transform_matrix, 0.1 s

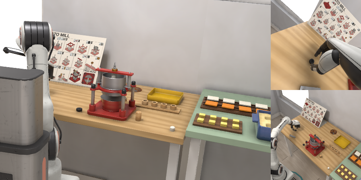R 631 266 44, 0 0 -100, 100 0 0, 23, tips 21 36 176, 22 98 178, 9 62 106, -14 57 94, -31 56 84. Base. Camera -944 -441 596, 95 13 -30, 16 -98 8
matrix: 0.004 1.000 -0.005 0.631 1.000 -0.004 -0.003 0.266 -0.003 -0.005 -1.000 0.044; gripper: 0.023; thumb: 0.021 0.036 0.176; index: 0.022 0.098 0.178; middle: 0.009 0.062 0.106; ring: -0.014 0.057 0.094; little: -0.031 0.056 0.084
base: 0.000 0.000 0.000

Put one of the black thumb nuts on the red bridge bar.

matrix: 0.004 1.000 -0.005 0.631 1.000 -0.004 -0.003 0.266 -0.003 -0.005 -1.000 0.038; index: 0.021 0.098 0.178; little: -0.030 0.056 0.084
